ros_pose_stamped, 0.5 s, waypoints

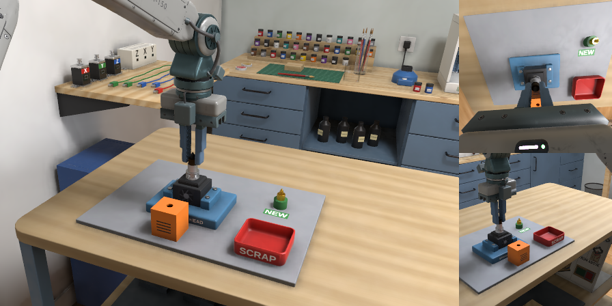R 629 123 922, 0 0 -100, 14 -99 0, 16. Camera 51 -259 1239, 81 43 -41, 48 -88 4
pose: {position: {x: 0.6287, y: 0.1232, z: 0.9223}, orientation: {x: -0.998, y: -0.069, z: 0.002, w: 0.001}}
gripper: {position: 0.0158}

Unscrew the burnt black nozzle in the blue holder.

pose: {position: {x: 0.6287, y: 0.1232, z: 0.9222}, orientation: {x: -0.960, y: -0.279, z: -0.001, w: 0.003}}
gripper: {position: 0.0000}
